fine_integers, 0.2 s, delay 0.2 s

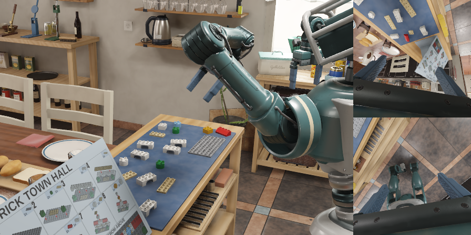R 322 -141 317, 0 0 -100, 0 -100 0, 110. L 325 311 345, 8 65 -75, -99 14 1, 110. Base. Camera -711 1014 722, 80 -48 -35, -51 -86 2
32230,-14125,31733,31410,3,22,11000,32527,31148,34544,-16595,19121,6353,11000,0,0,0

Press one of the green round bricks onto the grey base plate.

32271,-14148,31722,31417,1,2,11000,32582,31141,34569,-16597,19121,6367,11000,10124,-6067,-237
